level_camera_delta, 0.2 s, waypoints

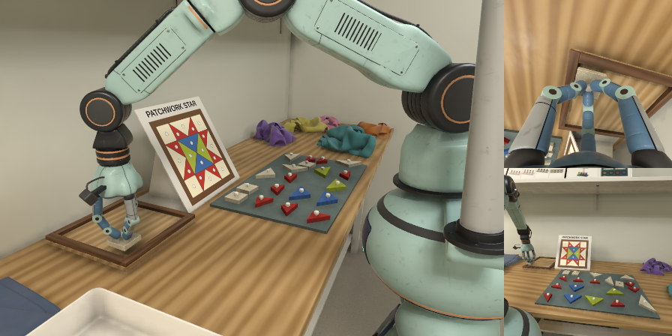R -260 358 637, 0 100 1, -76 -1 65, 7, tips 0 -11 147, 11 7 146, -10 6 146. Base. Camera 419, 0 33 95, 100 -1 0

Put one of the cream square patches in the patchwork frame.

R500516500500500500493t500506497i494496497m506497497 B500500500
